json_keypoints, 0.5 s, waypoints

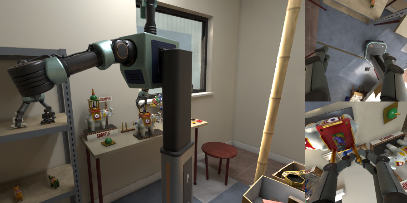R 428 -329 261, 34 7 -94, 49 83 24, 1, tips 0 -10 146, 12 12 148, -12 5 144. L 406 448 339, 1 -1 -100, 0 -100 1, 126, tips 0 75 145, 12 -74 147, -12 -74 147. Base. Camera -504 744 550, 59 -79 -17, -81 -59 -2
{"right": {"points": [387.4, -337.8, 373.2, 423.0, -338.3, 258.1, 433.6, -320.4, 263.2], "thumb": [0.0, -9.8, 145.8], "index": [11.5, 12.4, 147.8], "middle": [-11.5, 4.9, 144.4]}, "left": {"points": [404.7, 449.1, 458.7, 405.7, 375.4, 339.1, 405.5, 521.5, 338.3], "thumb": [0.0, 75.1, 145.5], "index": [11.5, -74.1, 146.5], "middle": [-11.5, -74.1, 146.5]}, "base": [0.0, 0.0, 0.000]}

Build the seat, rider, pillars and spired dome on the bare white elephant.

{"right": {"points": [387.4, -338.0, 372.4, 419.5, -344.5, 255.6, 437.4, -314.3, 264.4], "thumb": [0.0, -17.6, 145.7], "index": [11.5, 17.0, 146.8], "middle": [-11.5, 14.3, 146.5]}, "left": {"points": [405.0, 449.1, 458.6, 406.0, 375.4, 339.1, 405.8, 521.5, 338.2]}, "base": [0.0, 0.2, 0.000]}
